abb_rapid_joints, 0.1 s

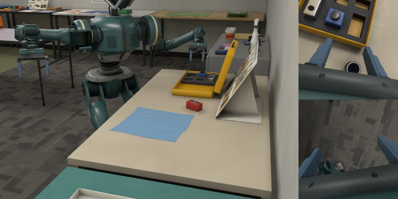R joints 86 126 -73 128 -86 78 20, 259 -514 158, 37 -9 -93, -28 -96 -1, 110. L joints -51 32 80 121 107 -95 123, 195 467 94, 54 -44 -72, -63 -77 0, 62. Torso joints 306. Base. Camera 1891 -746 598, -83 43 -35, 46 89 -1
T_ROB_R: MoveAbsJ [85.5,125.5,-72.8,127.6,-86.3,77.8,19.7], vmax, fine, tool0;
T_ROB_R: g_MoveTo 110.0;
T_ROB_L: MoveAbsJ [-51.2,31.5,80.0,121.3,107.3,-95.1,122.5], vmax, fine, tool0;
T_ROB_L: g_MoveTo 62.1;
Set_torso [306.0];
Set_base [0.0,0.0,0.0];

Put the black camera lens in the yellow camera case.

T_ROB_R: MoveAbsJ [85.5,125.5,-72.9,127.7,-86.4,77.7,19.7], vmax, fine, tool0;
T_ROB_L: MoveAbsJ [-54.2,27.6,84.5,122.6,107.3,-98.6,121.2], vmax, fine, tool0;
Set_base [0.0,0.1,0.0];
